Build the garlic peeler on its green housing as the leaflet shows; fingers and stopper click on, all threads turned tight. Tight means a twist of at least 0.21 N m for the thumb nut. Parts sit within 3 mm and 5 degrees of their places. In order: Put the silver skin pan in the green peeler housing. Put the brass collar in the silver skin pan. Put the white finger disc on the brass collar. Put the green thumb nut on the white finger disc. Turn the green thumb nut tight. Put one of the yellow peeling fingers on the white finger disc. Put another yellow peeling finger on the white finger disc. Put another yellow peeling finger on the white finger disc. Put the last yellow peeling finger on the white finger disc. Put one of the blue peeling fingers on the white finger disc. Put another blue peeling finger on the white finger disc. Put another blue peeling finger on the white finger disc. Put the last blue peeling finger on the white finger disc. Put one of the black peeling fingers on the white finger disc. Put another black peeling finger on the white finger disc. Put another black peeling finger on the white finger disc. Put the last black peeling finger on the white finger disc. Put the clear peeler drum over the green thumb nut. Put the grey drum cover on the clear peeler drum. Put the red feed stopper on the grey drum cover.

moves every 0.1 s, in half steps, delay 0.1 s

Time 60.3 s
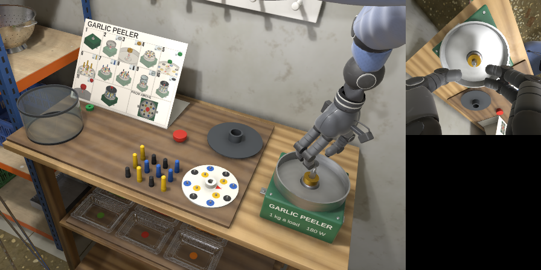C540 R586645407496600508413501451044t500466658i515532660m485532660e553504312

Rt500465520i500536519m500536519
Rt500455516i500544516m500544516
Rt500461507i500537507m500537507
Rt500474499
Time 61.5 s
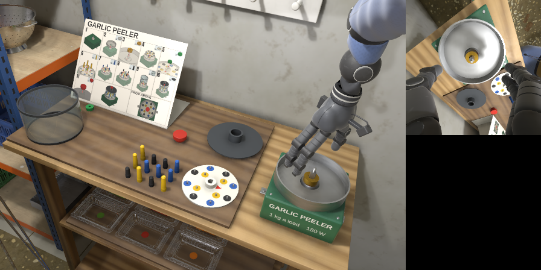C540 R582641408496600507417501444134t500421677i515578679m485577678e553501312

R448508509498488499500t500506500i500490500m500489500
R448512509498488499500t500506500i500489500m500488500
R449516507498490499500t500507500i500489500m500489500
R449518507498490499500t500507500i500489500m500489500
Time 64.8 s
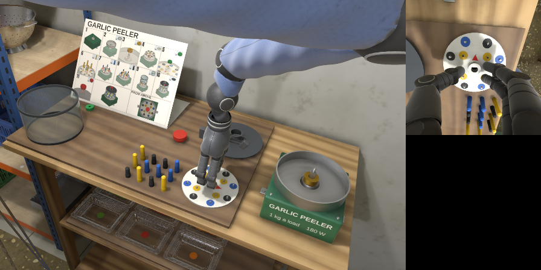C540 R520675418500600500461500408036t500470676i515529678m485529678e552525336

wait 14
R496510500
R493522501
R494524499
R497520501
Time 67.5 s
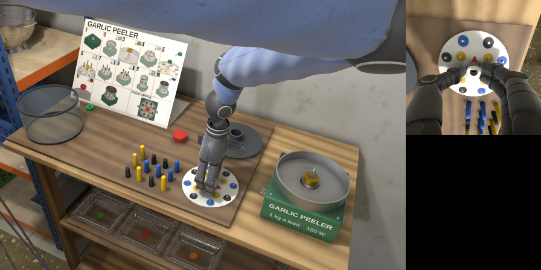C540 R519680418500600500461500408029t500474677i515525678m485525678e551529337

Rt500503500i500494500m500499500
Rt500504498i500497499m500497499
Rt500508497i500495498m500495498
Rt500512495i500493497m500492497
Rt500511496
Rt500511496
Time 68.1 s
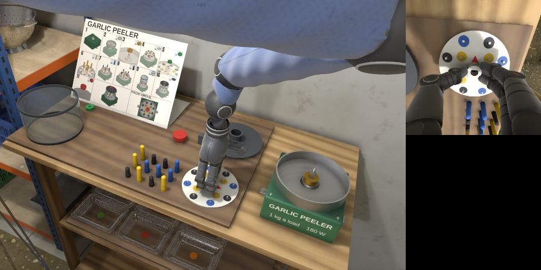C540 R520680418500600500461500408022t500477677i515521678m485522678e551529337

Ri500493498
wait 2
R496486500500504500500
R498470499500508500500
R503454499500518500500
R505444498500528500500
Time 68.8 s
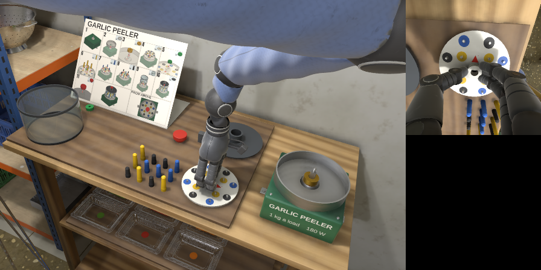C540 R519678418500600500459500409022t500477676i515521678m485522678e552528336

R513438498500534500500
R522438496500538500500e504468475
R532440495500538500500
R541440495500538500500
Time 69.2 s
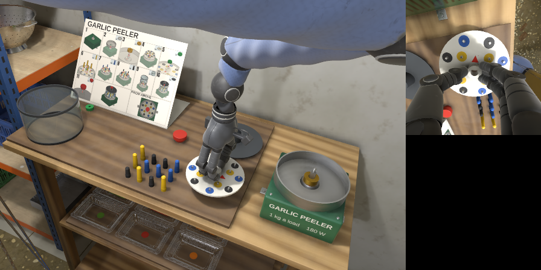C540 R523666417500600500438500422022t500477676i515521678m485522678e553522330

R550442490497538501500
R559440491499538502500
R567442488500536500500
R576444486498536499500
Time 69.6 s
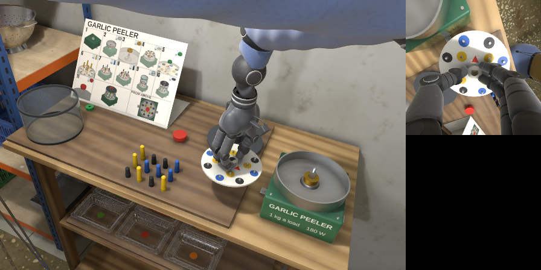C540 R534654415499600500418500443022t500477676i515521678m485522678e553516322

R584444486498536499500e500474470
R591446487500536500500e500472470
R595448487501538498500
R595454483499538497500
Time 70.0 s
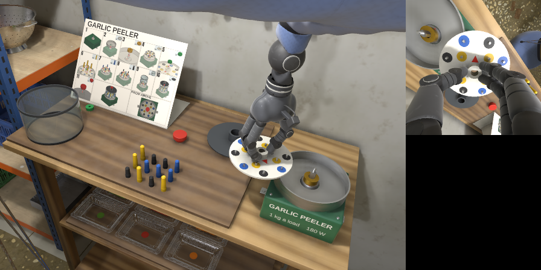C540 R553642412499600500405499467022t500477676i515521678m485522678e553510314

R588464483498536499500
R582472487500536500500
R567484488498538499500
R558494490499538497500
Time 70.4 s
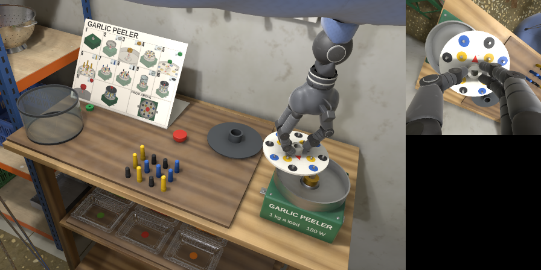C540 R573635409499600500400499495022t500477676i515521678m485522678e553508310

R544508494501536498500e501510507
R533518493501536498500
R521526495499534497500
R511530497498530499500
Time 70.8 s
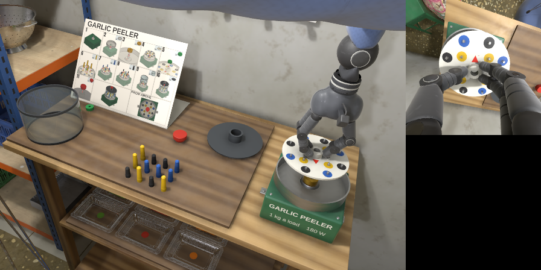C540 R584637407499600500403499523022t500477676i515521678m485522678e553510311

R503526499500520500500
R497518501501510498500
R496508500
hold
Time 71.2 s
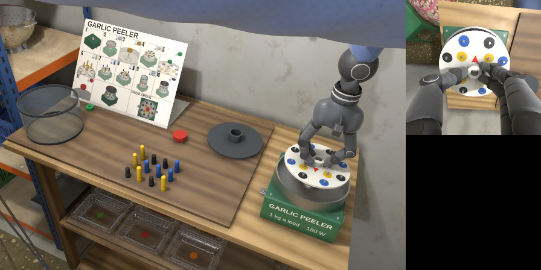C540 R586644406500600500408500539022t500477676i515521678m485522678e553514313

hold
R497496501
hold
hold
hold
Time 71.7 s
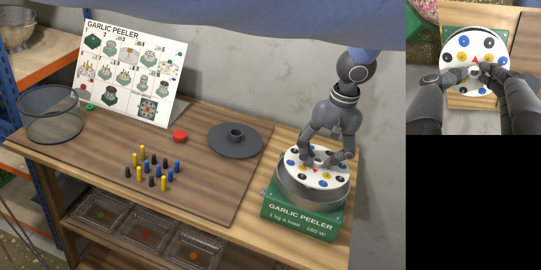C540 R586644406500600500408500539022t500477676i515521678m485522678e553514313

R498500499500496500500
R498508499498494499500
R496518500498496499500
R496522500
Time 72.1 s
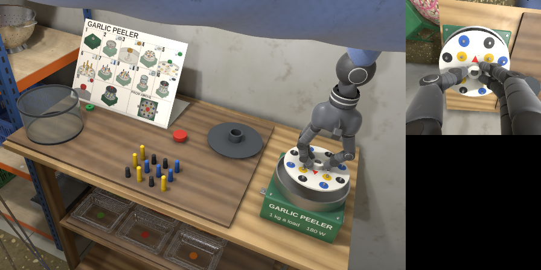C540 R586646406500600499407500536022t500477676i515521678m485522678e553515313

R496514500
hold
hold
hold
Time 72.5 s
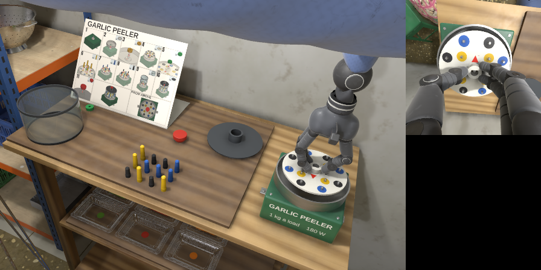C540 R586649406500600499407500536022t500477676i515521678m485522678e553517314

hold
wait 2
R498500499
R498504499
R496504498
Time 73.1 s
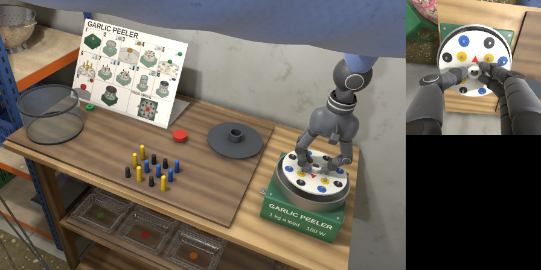C540 R586649406500600499407500536022t500477676i515521678m485522678e553517314

R497504501
hold
hold
hold
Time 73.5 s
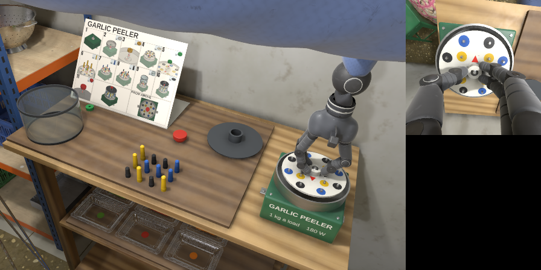C540 R586651406500600499407500536022t500477676i515521678m485522678e553518315

R496502500
R496508498
R498510499
R497508501
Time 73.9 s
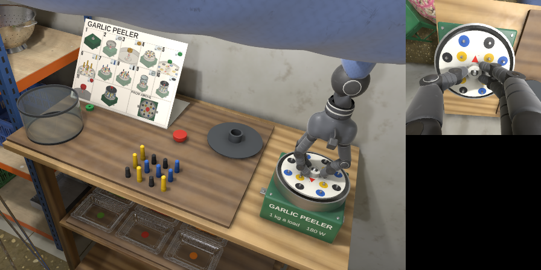C540 R586653406500600499407501536022t500477676i515521678m485522678e553518315

R496504500
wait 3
Rt500505499i500496499m500496499
Rt500499500i500499500m500499500
Rt500498500i500502500m500502500
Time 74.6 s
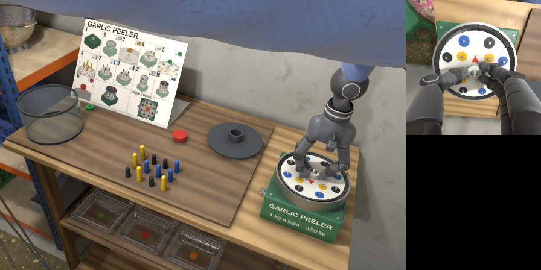C540 R586654406500600499407501536022t500477677i515521678m485522678e553519315

Rt500498500i500503500m500503500
Rt500497500i500504500m500504500
Rt500495500i500506500m500506500
hold
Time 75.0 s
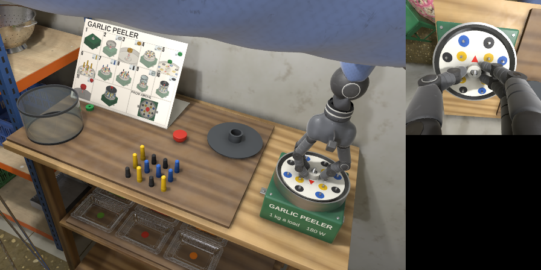C540 R586654406500600499407500536029t500473677i515525678m485525678e553519315

R497498501m500503500
hold
hold
R496488498e502496505
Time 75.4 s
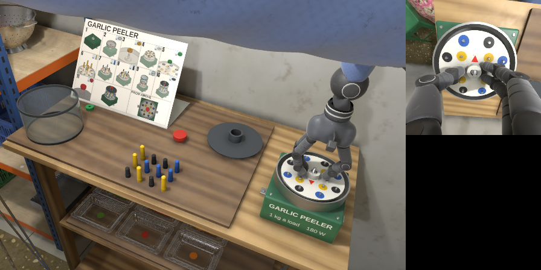C540 R586654406500600499407500536036t500470677i515528678m485529678e553519316

R496470498e502486501
R488450505t500501500m500499500e501478498
R474436515500498500500i500499500
R447448526500496500500
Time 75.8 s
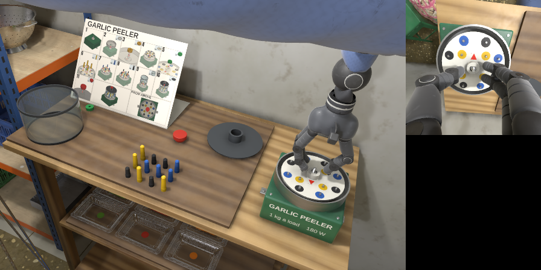C540 R585647407500600499407501536036t500470677i515529678m485529678e553516314

R421472542500496500500
R405496551499496502500
R401506554499496502500e501510548
R402508552500496500500e501510546
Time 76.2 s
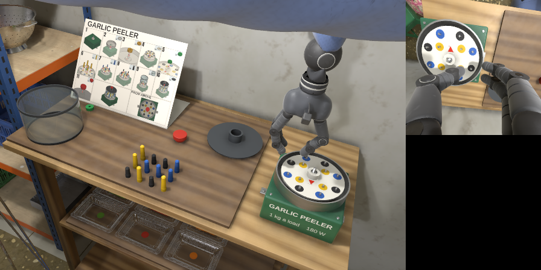C540 R568643416500600499406500533035t500471677i515528678m485528678e553514317

R402506552500496500500e500512552
R401508549499496502500e499516554
R402502552502496501500e498510555
R401508549500496500500
